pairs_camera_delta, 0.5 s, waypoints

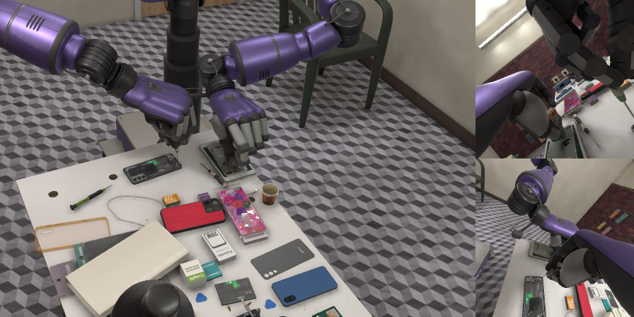R -187 -58 1637, 5 72 69, 99 -11 4, 0, tips 28 74 217, 42 90 219, 11 89 218, -18 75 98, -39 73 89. L 4 29 1643, 18 98 8, -36 -1 93, 12, tips 29 -54 196, 30 -110 198, 11 -76 130, -17 -70 116, -37 -69 104. Camera 1126, 8 -77 -64

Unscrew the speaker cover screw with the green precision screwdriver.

R: position x=+0 y=-4 z=+0 rotation rx=-2.2 ry=+14.7 rz=+11.1 thumb thumb_x=+0 thumb_y=+7 thumb_z=-2 index index_x=-2 index_y=-5 index_z=-2 middle middle_x=+0 middle_y=-4 middle_z=-2 ring ring_x=-1 ring_y=+0 ring_z=+0 little little_x=+1 little_y=+0 little_z=+0 | L: position x=+0 y=-1 z=-1 rotation rx=-0.1 ry=+0.0 rz=+0.0 grip=-1 thumb thumb_x=+0 thumb_y=+0 thumb_z=+0 index index_x=+0 index_y=+0 index_z=+0 middle middle_x=+0 middle_y=+0 middle_z=+0 ring ring_x=+0 ring_y=+0 ring_z=+0 little little_x=+0 little_y=+0 little_z=-1
